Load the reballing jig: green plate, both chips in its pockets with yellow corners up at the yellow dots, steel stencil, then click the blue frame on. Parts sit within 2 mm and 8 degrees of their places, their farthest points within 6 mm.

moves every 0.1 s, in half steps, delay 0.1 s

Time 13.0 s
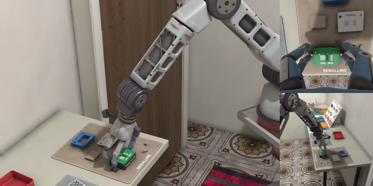C530 R473738560475596513548500588088t518448647i518552647m482553647r482448647e554615579

hold
Rt500498500i500501500m500501500r500499500
Rt500493501i500507501m500506501r500494501
Rt500488502i500514501m500514501r500486501
Rt500484501i500519500m500518500r500481500
Rt500485499i500515499m500515499r500485499
hold
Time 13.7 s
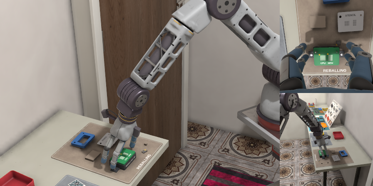C530 R473738560475596513548500588107t518439648i518562648m482562648r482438648e554615579

hold
hold
hold
R500496500t500507500i500496500m500497500r500503500
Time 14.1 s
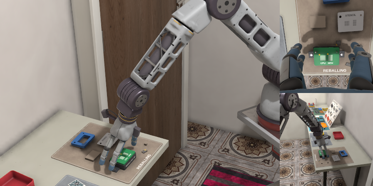C530 R473738560475596513548500588126t518426647i518574647m482574647r482426647e554615579

R500494500t500510500i500493500m500493500r500507500
R500492500t500512500i500490500m500490500r500509500
R500492500t500509500i500490500m500489500r500510500
R500490503t500507500i500489500m500490500r500510500
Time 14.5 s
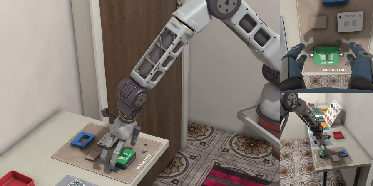C530 R473738560475596513548500588115t518436647i518567647m482567647r482433647e554615580

R498490504t500505500i500489500m500490500r500511500
R497490508t500504500i500489500m500490500r500511500
R494490511t500505500i500489500m500489500r500511500
R494492514t500506499i500489497m500489499r500511499
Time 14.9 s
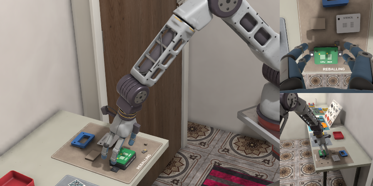C530 R473735561475596513547500588093t518444647i518553647m482555647r482446647e555614580

R494494514t500507500i500489493m500489495r500511495
R494496517t500508500i500489489m500489491r500511490
R493498520t500508497i500489486m500490487r500511486
R490498522t500508494i500490490m500490488r500510488
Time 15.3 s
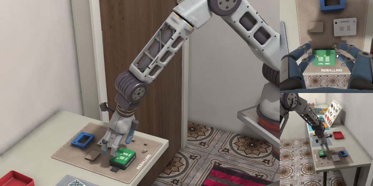C530 R472734564475596513547500588071t518452647i518539640m482540643r482460642e555613582

R490498522t500508491i500490495m500490492r500510493
R490500522t500509488i500490498m500490496r500510497
R490502522t500510490i500489500m500490499r500510499
R490506522t500510493i500493500m500490500r500511500
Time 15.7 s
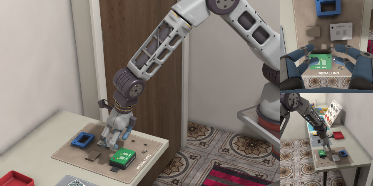C530 R470734568475596513548500588047t518463637i518526631m482528631r482473631e554613584

R492508521t500508497i500495500m500495500r500505500
R492510518t500506499i500496500m500495500r500505500
R494512517t500505500
R495514513501498499500t500506500m500497500
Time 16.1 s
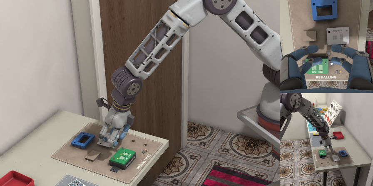C530 R468735572475596513548500588028t518474631i518519631m482519631r482482631e552614586

R497514508t500506500
R498514504t500506500
R500514503t500501499i500498499m500498499r500501499
R499512501t500502499i500495498m500495498r500505498
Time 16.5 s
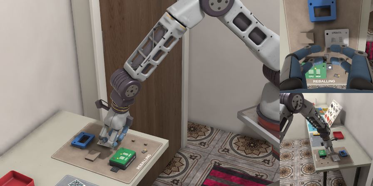C530 R467738574476596513547500588020t518481631i518517631m482517631r482484631e551616587

R500512500t500502500i500499500m500501500r500500501
R500510500t500502500i500498499m500498499r500502499
R500510500t500501501i500502501m500502501r500497501
R500506500
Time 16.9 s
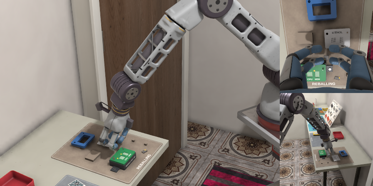C530 R467741575475596513547500588015t518484630i518514630m482515630r482486630e549617587

R500506500i500502501m500502501r500498501
hold
hold
hold
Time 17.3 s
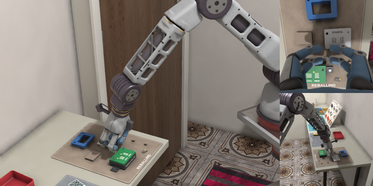C530 R467742575476596513547500588016t518484631i518516631m482516630r482484631e549617586

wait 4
R500506500
R500514500
R499520501
R499520501
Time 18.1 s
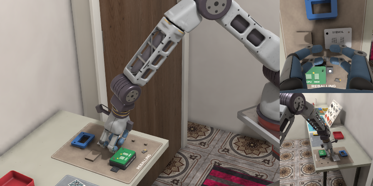C530 R467742575475596513547500588016t518484631i518516631m482516631r482484631e548618586

R499518501
R500514500t500503500i500498500m500498500r500502500
Rt500505500i500495500m500495500r500505500
Rt500501500i500499500m500499500r500501500
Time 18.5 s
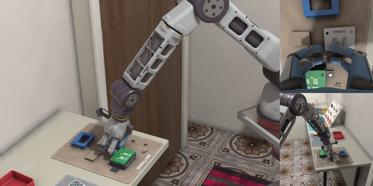C530 R467747575475596513547500588015t518484631i518516631m482516630r482484630e546620586

Rt500502498i500496498m500496498r500504498
Rt500502498i500497498m500497498r500504498
hold
hold
